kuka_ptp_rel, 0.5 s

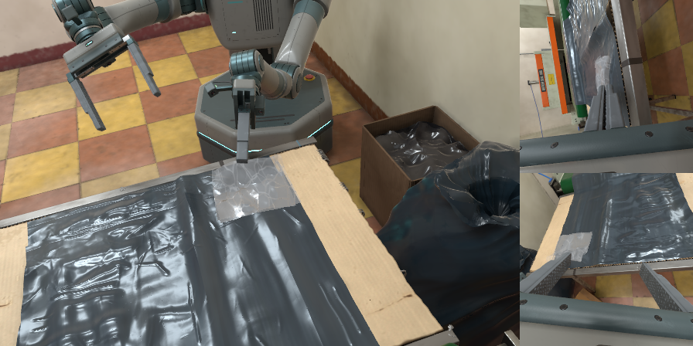R joints 98 28 -59 52 -98 71 -162, 913 -236 793, 66 42 -62, 23 -90 -37, 128. L joints 63 -20 -6 67 161 63 -72, 949 -10 666, 94 -6 -35, -35 -9 -93, 2. Torso joints 200. Camera 1804 90 1327, -77 -6 -64, 0 100 -10

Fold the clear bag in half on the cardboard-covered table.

L: PTP_REL {A1 0.24, A2 -0.05, A3 -0.10, A4 0.38, A5 0.07, A6 0.66, A7 -0.41}
L: GRIP(20.7)
